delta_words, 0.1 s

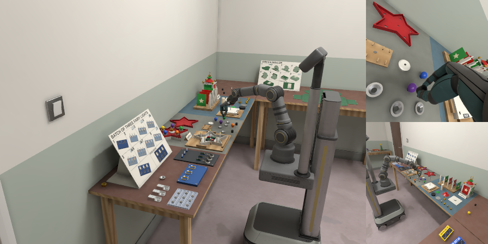R 297 779 2121, 0 100 1, -61 -1 79, 3, tips 13 30 104, 13 53 105, 6 38 53. Base. Camera 1640, 0 37 93, 100 1 0

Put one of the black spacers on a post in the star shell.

R left 39 up 5 near 59 ccw 8 close 3t501514495i502486495m500500500
